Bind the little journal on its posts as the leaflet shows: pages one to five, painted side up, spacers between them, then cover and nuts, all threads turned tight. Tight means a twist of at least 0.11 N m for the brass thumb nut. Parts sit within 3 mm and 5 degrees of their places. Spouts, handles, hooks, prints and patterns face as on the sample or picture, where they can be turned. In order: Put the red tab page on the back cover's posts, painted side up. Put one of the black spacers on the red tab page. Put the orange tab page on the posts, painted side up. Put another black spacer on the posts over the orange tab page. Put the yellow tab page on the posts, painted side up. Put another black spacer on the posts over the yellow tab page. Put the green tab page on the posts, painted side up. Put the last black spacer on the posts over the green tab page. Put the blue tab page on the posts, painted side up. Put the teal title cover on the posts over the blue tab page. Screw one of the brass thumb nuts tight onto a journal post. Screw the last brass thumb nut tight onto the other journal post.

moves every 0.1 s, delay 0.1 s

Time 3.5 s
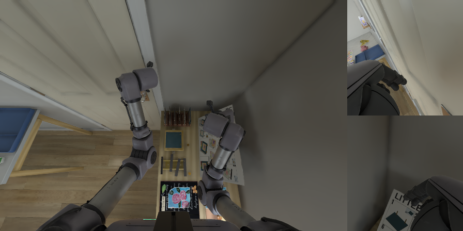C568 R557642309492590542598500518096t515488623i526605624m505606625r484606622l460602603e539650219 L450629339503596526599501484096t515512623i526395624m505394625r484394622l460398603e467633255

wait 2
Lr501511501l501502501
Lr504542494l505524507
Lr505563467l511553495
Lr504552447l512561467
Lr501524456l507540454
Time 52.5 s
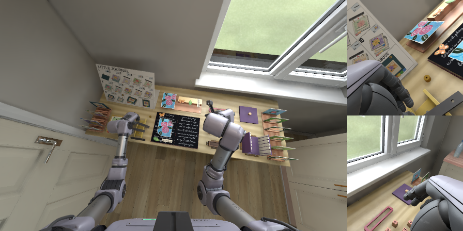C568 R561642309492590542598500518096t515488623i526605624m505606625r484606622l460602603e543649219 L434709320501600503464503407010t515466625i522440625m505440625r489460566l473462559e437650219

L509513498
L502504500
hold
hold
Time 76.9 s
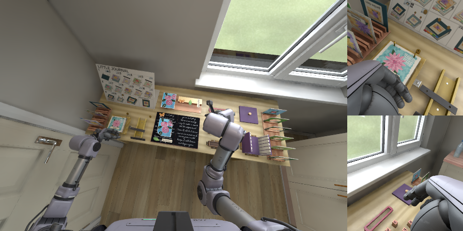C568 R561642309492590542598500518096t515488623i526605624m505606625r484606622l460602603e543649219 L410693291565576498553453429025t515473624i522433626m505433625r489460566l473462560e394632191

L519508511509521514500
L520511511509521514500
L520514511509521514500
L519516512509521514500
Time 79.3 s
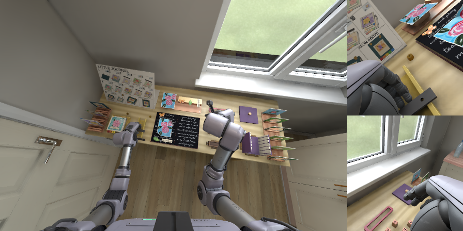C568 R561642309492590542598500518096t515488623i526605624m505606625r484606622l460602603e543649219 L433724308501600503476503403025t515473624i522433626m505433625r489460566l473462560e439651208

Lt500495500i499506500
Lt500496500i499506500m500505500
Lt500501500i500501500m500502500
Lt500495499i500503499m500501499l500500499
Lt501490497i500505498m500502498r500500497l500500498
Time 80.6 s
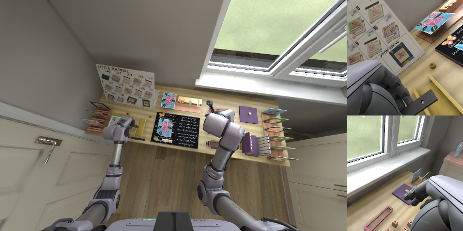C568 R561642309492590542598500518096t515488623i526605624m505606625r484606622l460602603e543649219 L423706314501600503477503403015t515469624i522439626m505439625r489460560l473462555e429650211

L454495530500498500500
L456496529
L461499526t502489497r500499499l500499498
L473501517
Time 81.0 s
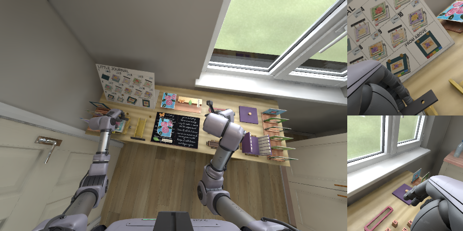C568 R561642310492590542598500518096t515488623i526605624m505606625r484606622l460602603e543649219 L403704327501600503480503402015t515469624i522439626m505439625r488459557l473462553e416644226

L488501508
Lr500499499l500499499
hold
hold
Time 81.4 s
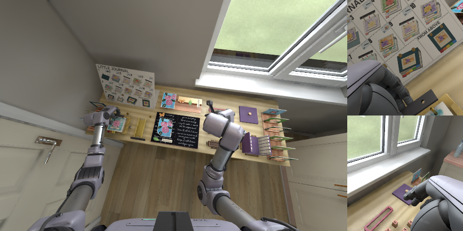C568 R561642309492590542598500518096t515488623i526605624m505606625r484606622l460602603e543649219 L395704332501600503480503402015t515469624i522439626m505439625r488458556l472461551e413641232

L500501499500499500500
L500503498500498500500
L500505497
L500505496500498500500
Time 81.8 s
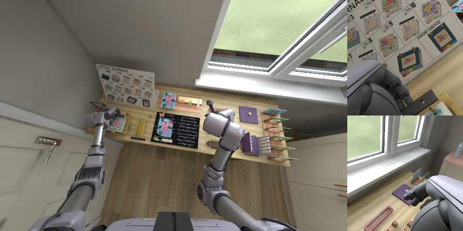C568 R561642309492590542598500518096t515488623i526605624m505606625r484606622l460602603e543649219 L395705332501600503481503402015t515469624i522439626m505439625r488457556l472460551e414641232

L500505496500498500500
L500504497
L500504499500499500500
L500503500
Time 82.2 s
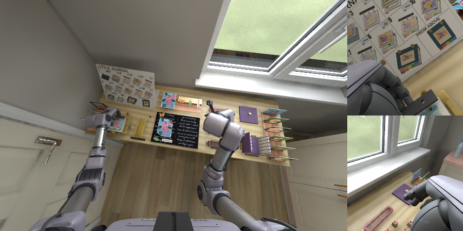C568 R561642309492590542598500518096t515488623i526605624m505606625r484606622l460602603e543649219 L396707330501600503483503401015t515469624i522439626m505439625r488457556l472460551e414642230

L501502500
L500502500
L500503500
L500503500
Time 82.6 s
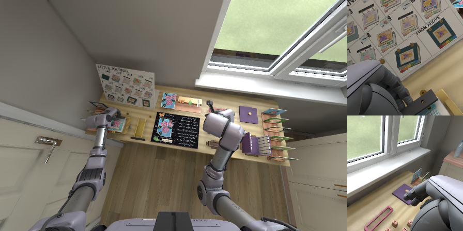C568 R561642309492590542598500518096t515488623i526605624m505606625r484606622l460602603e543649219 L395708330501600503484503401015t515469624i522439626m505439625r488457556l472460551e415642230

L500504500
L500506500
L500506500
L501505500
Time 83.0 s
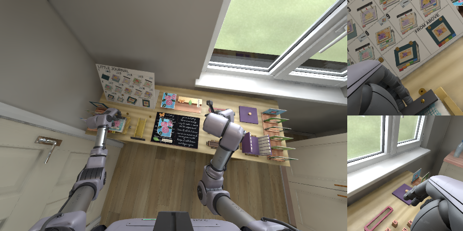C568 R561642309492590542598500518096t515488623i526605624m505606625r484606622l460602603e543649219 L395710330501600503484503401015t515469624i522439626m505439625r488457556l472460551e415642231

hold
hold
L499500500
hold
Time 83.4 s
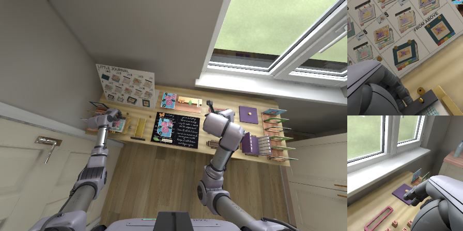C568 R561642309492590542598500518096t515488623i526605624m505606625r484606622l460602603e543649219 L396711330501600503484503401015t515469624i522439626m505439625r488457556l472460551e416642232

Lt501492498i500504499m500502499
Lt500498500i500501500m500501500
Lt500501500i500499500m500499500
hold
Lt500501500i500499500m500499500
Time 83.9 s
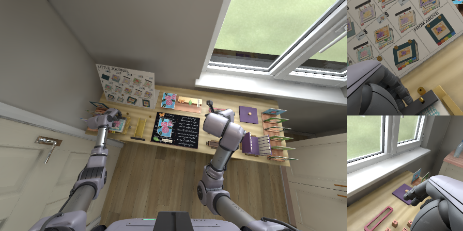C568 R561642309492590542598500518096t515488623i526605624m505606625r484606622l460602603e543649219 L395711330501600503484503401017t515470625i522438626m505438625r488457556l472460551e415642232

Lt500501500i500499500m500499500
Lt500503500i500497500m500497500
Lt500504500i500497500m500497500
Li500497500
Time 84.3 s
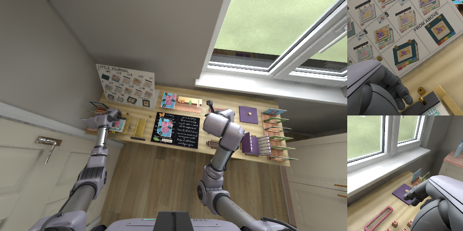C568 R561642309492590542598500518096t515488623i526605624m505606625r484606622l460602603e543649219 L395711330501600503484503401021t515472625i522436626m505436625r488457556l472460551e415642232

hold
hold
hold
L500496500500500501500
L498479500500500502500
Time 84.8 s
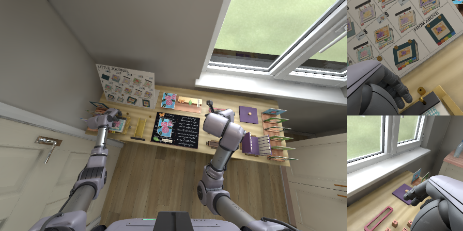C568 R561642309492590542598500518096t515488623i526605624m505606625r484606622l460602603e543649219 L395711330501600503484503401025t515474625i522434626m505434625r488457556l472460551e415642232

L494465500501500505500t500497500i500504499m500502500r500503511l501502509
L487464500503501512500t500494500i500505499m500504500
L482473500503501516500t500494500m500504500
L478480501503501518500t500495499m500501500r500500502l500500502
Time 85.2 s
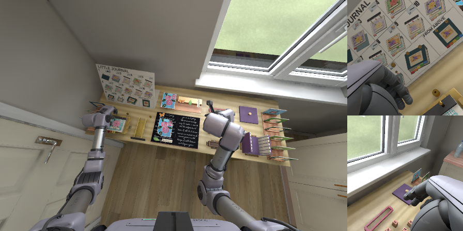C568 R561642309492590542598500518096t515488623i526605624m505606625r484606622l460602603e543649219 L391698330488599506483504402019t515471625i522438625m505437625r489460565l473462558e413642227

L474484502504502519500t500499500m500501500
L471489503504502519500t500498499m500501500
L468493503504501519500t501494499i500502500m500504499r500499498l500500499
L465497504504501519500t500499500i500499500m500501500r500499500l500501500
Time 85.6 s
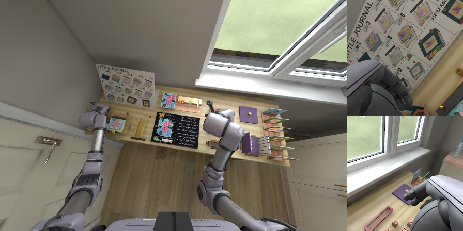C568 R561642309492590542598500518096t515488623i526605624m505606625r484606622l460602603e543649219 L378692331461592511480504402014t515467624i522439625m505438625r489460566l473462559e412642225

L466500503504501517500t500496499i500502499m500502499r500500499l500500499
L480501502502501510500t499503501i500499501m500498501r500500501l500500501
Lt500503501i500499501
Lr500500501
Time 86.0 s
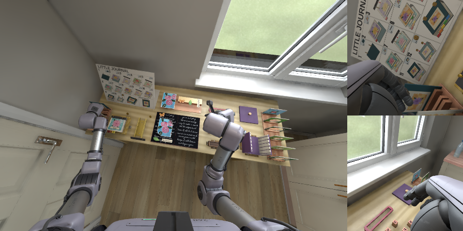C568 R561642309492590542598500518096t515488623i526605624m505606625r484606622l460602603e543649219 L366691332445582515478503403011t515465624i522439625m505440625r489460565l473462559e411641226

hold
L499502500
L494509502
L489516504499499501500
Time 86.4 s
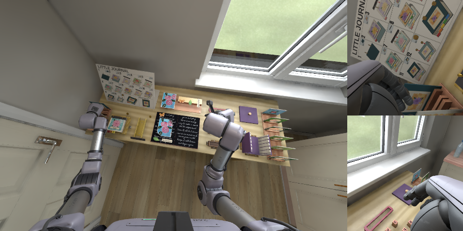C568 R561642309492590542598500518096t515488623i526605624m505606625r484606622l460602603e543649219 L366692332445582515478503403014t515468625i522438626m505438626r489460566l473462560e411641226

L487519505498499501500
L488517505498500500500t500497500i500503500m500503500
L493510503t500494500i499506500m500506500
Li499506500
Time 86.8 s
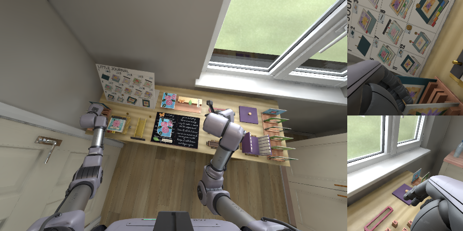C568 R561642310492590542598500518096t515488623i526605624m505606625r484606622l460602603e543649219 L361699334444582513478500402012t515466625i522440626m505440626r489460566l473462560e412640232

Lt500494500i499507500m500506500
Lt500495500i499506500m500506500
Lt500495500
Lt501492497i500505498m500503498r500500499l500500499
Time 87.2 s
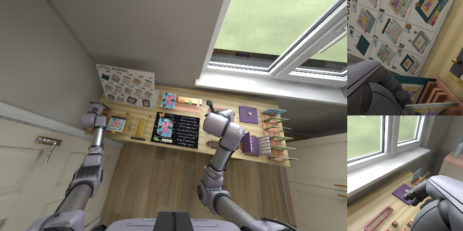C568 R561642309492590542598500518096t515488623i526605624m505606625r484606622l460602603e543649219 L361699334444582513478501402000t515461625i521446627m505447626r489460566l473462560e412640233

Lt502483493i499509496m500506496r500500497l500500497
L500496500t503478490i499511495m500509494
L501477500i499511495r500500497
L502458499t502479491i499514495m500510495r500500497l500500498
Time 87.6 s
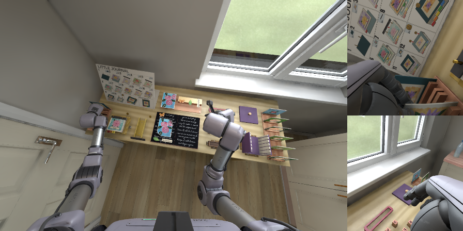C568 R561642309492590542598500518096t515488623i526605624m505606625r484606622l460602603e543649219 L361698334444582513478501402000t515459624i521447626m505447625r489460563l473462557e412640233

L508449498l500500498
L515448497i499514494r500500497l500500498
L519450496499497497500r500499497l500500498
L518454495498494494500
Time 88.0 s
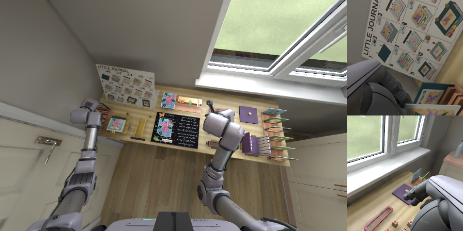C568 R561642309492590542598500518096t515488623i526605624m505606625r484606622l460602603e543649219 L366676333444582513479501402000t515459624i521447626m505448625r489460560l473462555e407639227

L514471494497488489500t503479491r500499498l500499498
L510486493497482483500
L507494493497480481500r500499498l500499498
L505497493496480481500
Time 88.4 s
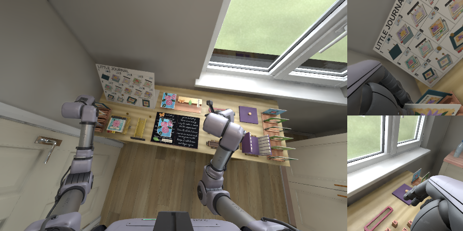C568 R561642309492590542598500518096t515488623i526605624m505606625r484606622l460602603e543649219 L372666330460592500499500400000t515459624i521447626m505448625r488459557l473461553e404637228

L505500493496480481500
L504501493496480481500r500499499l500499499
L503502492496480481500
L502502493496480481500
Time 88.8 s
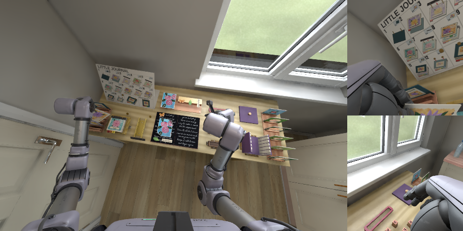C568 R561642309492590542598500518096t515488623i526605624m505606625r484606622l460602603e543649219 L375666326490599487527490404000t515459624i521447626m505448625r488457556l472461551e401635231

L503504492496480481500
L502505492497480482500
L502507491497480481500
L501508491496481481500
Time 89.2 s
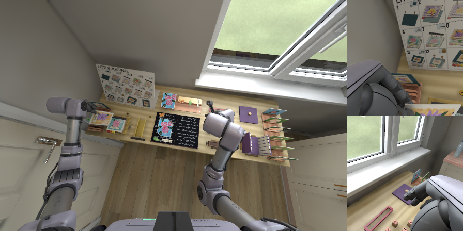C568 R561642309492590542598500518096t515488623i526605624m505606625r484606622l460602603e543649219 L378668323523596484550474417000t515459624i521447626m505448625r488457555l472460551e397631231

L501509491496481481500
L501510491496480481500
L500511491497480481500
L500513491497480482500
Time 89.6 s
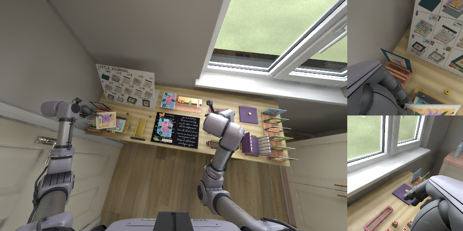C568 R561642309492590542598500518096t515488623i526605624m505606625r484606622l460602603e543649219 L379671319553584490562454436000t515459624i521447626m505448625r488457555l472460551e391627228

L500514491496480482500
L500515490496480481500
L499515490497480481500
L499516490497481482500
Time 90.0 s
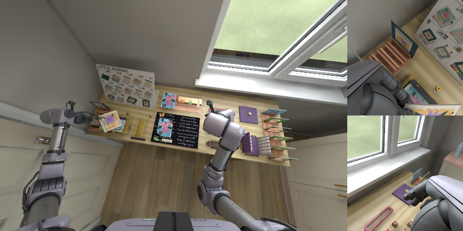C568 R561642309492590542598500518096t515488623i526605624m505606625r484606622l460602603e543649219 L380677315575565506562433458000t515459624i521447626m505448625r488457555l472460551e386625223

L500518490497480482500
L500519490496480481500
L499520489496480481500
L499521490497480481500
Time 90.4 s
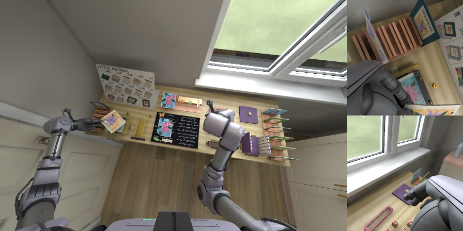C568 R561642309492590542598500518096t515488623i526605624m505606625r484606622l460602603e543649219 L381684312586543528549415479000t515459624i521447626m505448625r488457555l472460551e384623218

L499522490497481482500
L500523490496480481500
L500523490496480482500
L498524490496481482500
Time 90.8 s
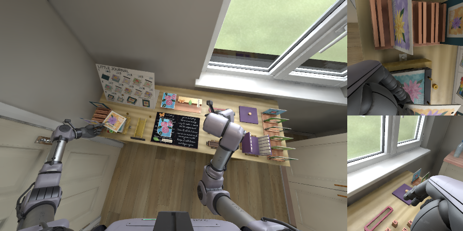C568 R561642309492590542598500518096t515488623i526605624m505606625r484606622l460602603e543649219 L380693309583521552527404496000t515459624i521447626m505448625r488457555l472460551e385624215

L493526493497483484500
L491525497498485487500
L494515499498491492500
hold
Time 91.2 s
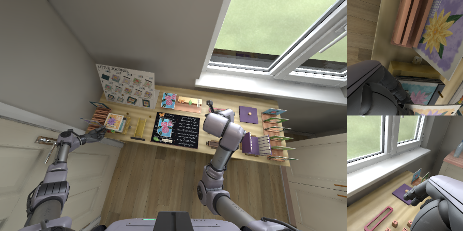C568 R561642310492590542598500518096t515488623i526605624m505606625r484606622l460602603e543649219 L377703307571505571504400503000t515459624i521447626m505447625r488457555l472460551e388628219

L499500500
hold
L500501500499501501500
L500501501495500502500
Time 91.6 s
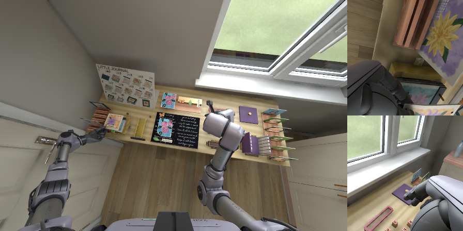C568 R561642309492590542598500518096t515488623i526605624m505606625r484606622l460602603e543649219 L377703307570506571504400504000t515459624i521447626m505447625r488457555l472460551e389628220

L500501502491500503500
L500501501490500503500
L500501502491500502500
L501502501494500501500
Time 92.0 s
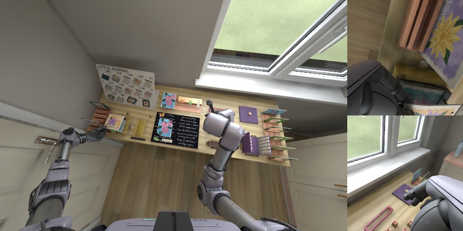C568 R561642309492590542598500518096t515488623i526605624m505606625r484606622l460602603e543649219 L377704307570517569507402516000t515459624i521447626m505447625r488457555l472460551e389628220

L501503500
L500504500
L500503500
L501502500
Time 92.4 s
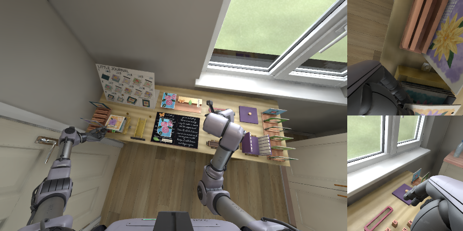C568 R561642309492590542598500518096t515488623i526605624m505606625r484606622l460602603e543649219 L377705307570520569508402520000t515459624i521447626m505447625r488457555l472460551e390629222

L500503499
hold
L499501500500501500500
L499502501500502500500
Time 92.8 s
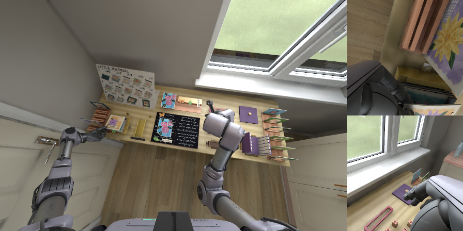C568 R561642309492590542598500518096t515488623i526605624m505606625r484606622l460602603e543649219 L377706307570519569508402520000t515459624i521447626m505447625r488457555l472460551e391629222

L499502502499502500500
L500501502498500501500
L502500501496498501500
L502500500495498501500
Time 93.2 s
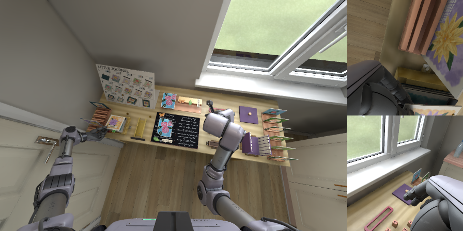C568 R561642309492590542598500518096t515488623i526605624m505606625r484606622l460602603e543649219 L377707308571522567509403522000t515459624i521447626m505447625r488457555l472460551e391629225

L501500500495499501500
L500500500
L500500501
hold
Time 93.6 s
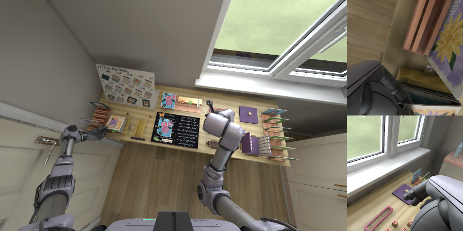C568 R561642309492590542598500518096t515488623i526605624m505606625r484606622l460602603e543649219 L377707308569526567509404527000t515459624i521447626m505447625r488457555l472460551e392629224

hold
Lt504480492m500509496
Lt502490497i499506498m500504498
Lt499500500i500499500m500500499
Lt499500500m500499500
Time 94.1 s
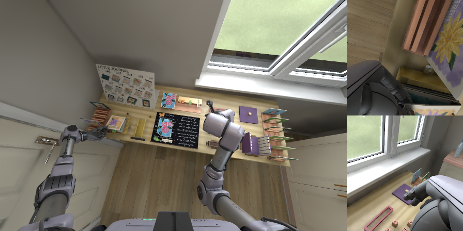C568 R561642309492590542598500518096t515488623i526605624m505606625r484606622l460602603e543649219 L377707308570526567509404527000t515459624i521447626m505448625r488457555l472460551e392629225

Lt500500499m500499500
Lt500501500i500500499m500499500
Lt500501500i500499500m500499500
Lt500503500i500497500m500497500
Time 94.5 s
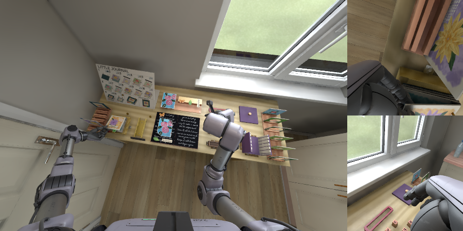C568 R561642309492590542598500518096t515488623i526605624m505606625r484606622l460602603e543649219 L377707308570526567509404527001t515461624i521445626m505445626r488457555l472460551e392629225

hold
Li500497500r500501502l500501502
Li500499500r500502506l500501504
L500499500r500502507l500501504
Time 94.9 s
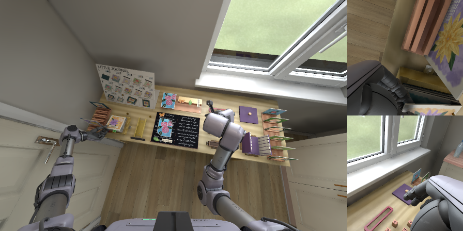C568 R561642309492590542598500518096t515488623i526605624m505606625r484606622l460602603e543649219 L377707308569526567509404527006t515464624i521442626m505443626r488457556l472460551e392629225

Lr500502507l500501505
L499499496r500501505l500501504
L498501491l500501504
L498505489r500500502
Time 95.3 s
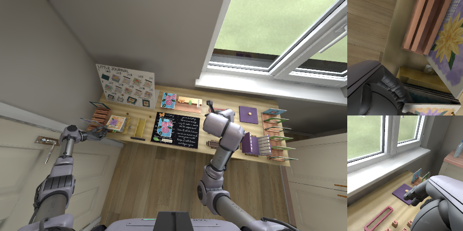C568 R561642310492590542598500518096t515488623i526605624m505606625r484606622l460602603e543649219 L377707307570526567509404527007t515464624i521442626m505443626r489460564l473462557e391629224

L498508490
L498506489
L497503485
L496497481500502501500
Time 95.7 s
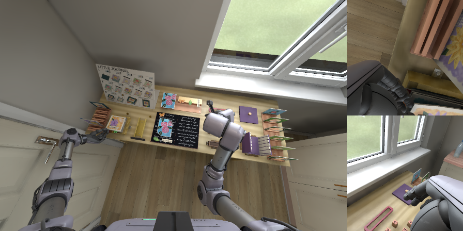C568 R561642310492590542598500518096t515488623i526605624m505606625r484606622l460602603e543649219 L376709303570526567509404527007t515464624i521442626m505443626r489460566l473462559e390629221

L498491478501503502500
L503484482504508506500t500503500i500497500m500496500
L511480489507516510500t500507500i501494500m500493500
L517478496509520513500t500510500i501490500m500490500
